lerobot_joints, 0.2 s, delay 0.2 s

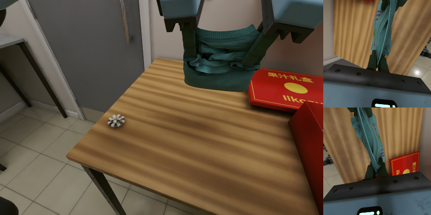R joints 154 22 -87 88 103 -91 -23, 543 -54 238, 32 13 -94, 94 1 33, 9. L joints 153 23 -84 90 102 -92 -22, 542 59 240, 33 -15 -93, -94 -1 -33, 7. Torso joints 302. Base. Head 17 41. Camera 226 25 350, 72 22 -66, 30 -95 0
{"right_j1.pos": 154.4, "right_j2.pos": 22.2, "right_j3.pos": -86.5, "right_j4.pos": 88.3, "right_j5.pos": 103.5, "right_j6.pos": -91.0, "right_j7.pos": -23.0, "right_grip.pos": 9, "left_j1.pos": 152.7, "left_j2.pos": 23.3, "left_j3.pos": -83.8, "left_j4.pos": 89.5, "left_j5.pos": 101.9, "left_j6.pos": -92.2, "left_j7.pos": -21.6, "left_grip.pos": 6, "t1.pos": 301.6, "forward.pos": 0.0, "left.pos": 0.0, "turn_left.pos": 0.0, "pan.pos": 17.3, "tilt.pos": 41.2}

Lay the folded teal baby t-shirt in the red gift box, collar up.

{"right_j1.pos": 154.4, "right_j2.pos": 22.3, "right_j3.pos": -86.5, "right_j4.pos": 88.5, "right_j5.pos": 103.4, "right_j6.pos": -91.0, "right_j7.pos": -22.9, "right_grip.pos": 4, "left_j1.pos": 152.8, "left_j2.pos": 23.3, "left_j3.pos": -83.8, "left_j4.pos": 89.6, "left_j5.pos": 101.9, "left_j6.pos": -92.2, "left_j7.pos": -21.6, "left_grip.pos": 7, "t1.pos": 301.6, "forward.pos": 6.0, "left.pos": -56.8, "turn_left.pos": -0.7, "pan.pos": 17.3, "tilt.pos": 41.2}
